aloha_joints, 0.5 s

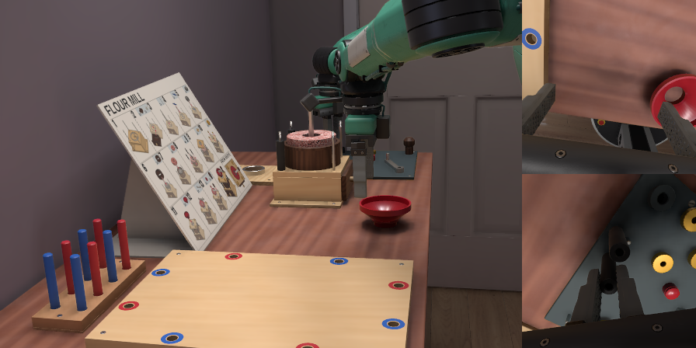R joints 89 57 -108 102 -95 72 -89, 565 -339 864, -1 0 -100, -72 -70 1, 17. L joints 99 59 -112 130 -96 76 -109, 428 248 925, 0 0 -100, -1 -100 0, 110. Torso joints 640. Base. Camera 317 1379 1253, 24 -93 -26, -97 -24 -6
[1.723, 1.023, -1.954, 2.274, -1.674, 1.327, -1.904, 1.00, 1.553, 0.998, -1.877, 1.781, -1.650, 1.264, -1.546, 0.15, 0.640, 0.000, 0.000, 0.000]

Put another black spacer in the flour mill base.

[1.726, 1.024, -1.953, 2.275, -1.671, 1.329, -1.905, 1.00, 1.668, 1.021, -1.828, 1.832, -1.567, 1.392, -1.544, 0.00, 0.638, 0.000, 0.000, 0.000]
